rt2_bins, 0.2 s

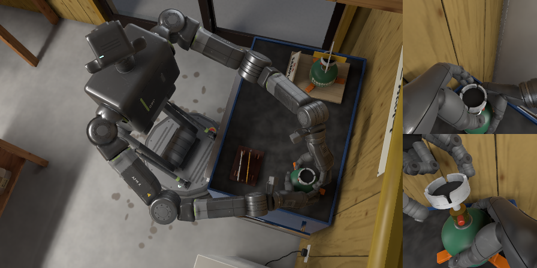R 658 -10 51, -1 77 -64, 100 3 2, 94, tips 21 -10 123, 23 99 125, 4 100 125, -12 98 121, -27 93 108. L 658 -7 159, -12 -49 -86, -96 28 -3, 66, tips 16 -5 124, 24 -86 125, 7 -87 125, -10 -42 58, -22 -40 53. Base. Camera 624 -323 1424, -26 21 -94, 86 50 -13

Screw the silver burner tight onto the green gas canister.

0 128 128 128 128 128 128 46 128 128 128 128 128 128 128 128 128 128 128 128 128 128 128 128 128 128 139 125 104 64 128 128 128 128 128 128 128 128 128 128 129 130 128 128 129 128 128 128
